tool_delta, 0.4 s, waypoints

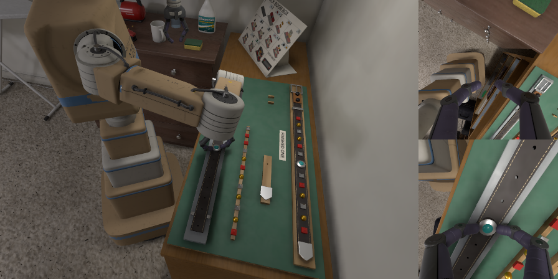R 61 727 574, 0 100 0, 97 0 25, 26, tips 0 -23 130, 0 20 130. L -127 544 1061, 0 100 0, 95 0 31, 25, tips 0 21 146, 0 -20 147. Base. Camera 757, 3 76 65, 100 -4 0

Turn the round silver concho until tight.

R501499499500500413511t500495500i500506500 L500500500500500500499t500500500i500500500 B500500500
